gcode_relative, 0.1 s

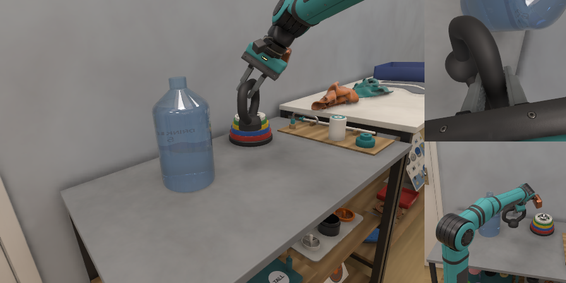R 709 90 255, 34 46 -82, 49 66 57, 27. Base. Camera -13 358 394, 91 -20 -35, -24 -97 -7

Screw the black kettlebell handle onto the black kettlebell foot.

G91 G1 X20.7 Y-8.7 Z1.5 A0.0 B-0.1 C-4.0 S0.0
